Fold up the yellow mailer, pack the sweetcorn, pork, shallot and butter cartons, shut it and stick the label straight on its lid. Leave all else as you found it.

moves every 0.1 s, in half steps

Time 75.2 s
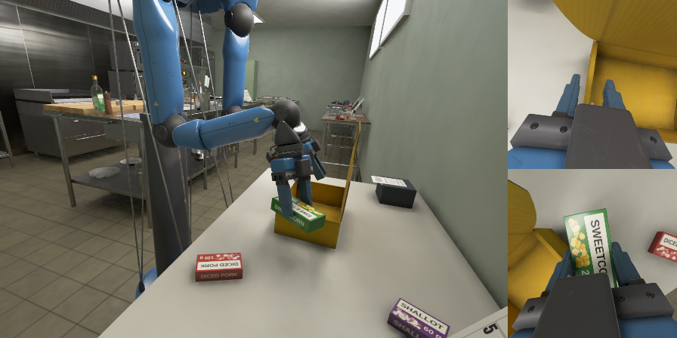C519 R535571388520594473424498435058e448532423 L568573456554581477461500408038e482532528

R547488600502448500500
R559498596499448496500
R568506590499448492500
R568510580499454492500
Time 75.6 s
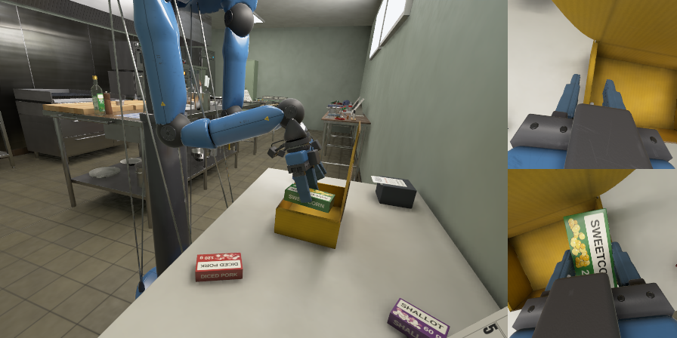C519 R548571408532593483454499411058e450532423 L568573456554581477461500408038e482532528

R543508550501472494500
R515500518501490496500
hold
hold
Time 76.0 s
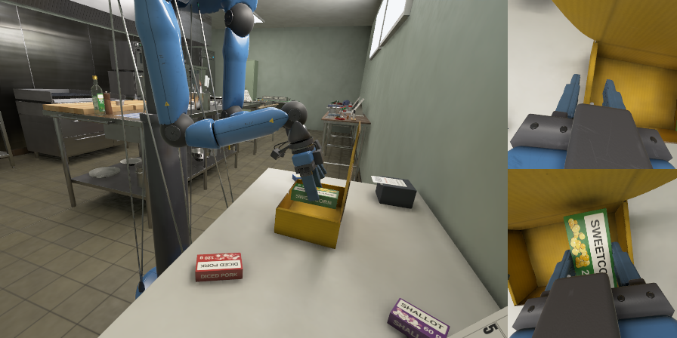C519 R552572412535593486462500407058e452532424 L568573456554581477461500408038e482532528

hold
hold
R500538500
R500576500
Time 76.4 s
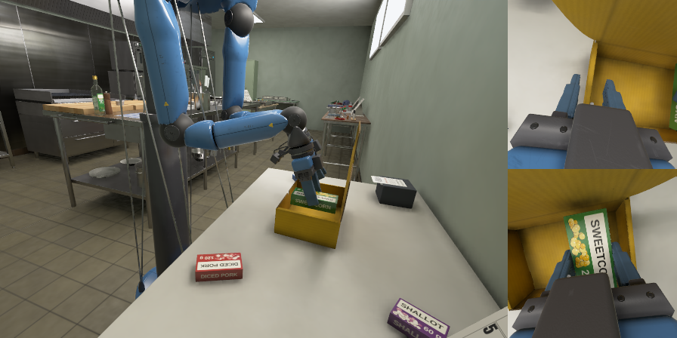C519 R552578412535593486462500408058e452532424 L568573457554581477461500408038e482532528

R500588500
R500582500
R500560500
R500534500500500500512
